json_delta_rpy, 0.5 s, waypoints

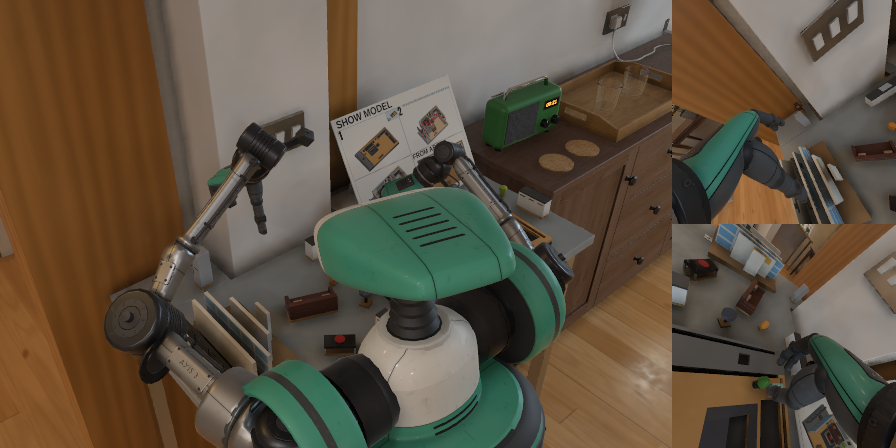R 516 -401 109, 12 2 -99, 49 87 7, 32, tips 15 23 125, 24 70 126, 6 71 126, -10 40 66, -22 39 59. L 520 -11 325, 0 0 -100, -100 0 0, 96, tips 15 12 123, 24 -105 124, 6 -106 125, -10 -40 66, -21 -39 60. Base. Camera -402 514 1070, 63 -51 -59, -64 -77 -1

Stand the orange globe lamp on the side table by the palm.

{"right": {"position": {"x": 6.6, "y": 32.1, "z": -8.0}, "rotation": {"roll": 0.0, "pitch": 1.4, "yaw": -3.6}, "grip": 0.41, "thumb": {"thumb_x": 0.0, "thumb_y": -4.0, "thumb_z": 0.0}, "index": {"index_x": 0.0, "index_y": 4.0, "index_z": 0.0}, "middle": {"middle_x": 0.0, "middle_y": 3.0, "middle_z": 0.0}, "ring": {"ring_x": -0.1, "ring_y": 0.0, "ring_z": -0.2}, "little": {"little_x": 0.6, "little_y": 0.3, "little_z": -0.8}}, "left": {"position": {"x": 0.0, "y": -0.1, "z": 0.1}, "thumb": {"thumb_x": 0.0, "thumb_y": -0.3, "thumb_z": 0.1}, "index": {"index_x": -0.4, "index_y": -0.1, "index_z": 0.0}, "middle": {"middle_x": -0.4, "middle_y": 0.0, "middle_z": 0.0}, "ring": {"ring_x": -0.1, "ring_y": 0.2, "ring_z": 0.3}, "little": {"little_x": 0.2, "little_y": 0.0, "little_z": -0.2}}}
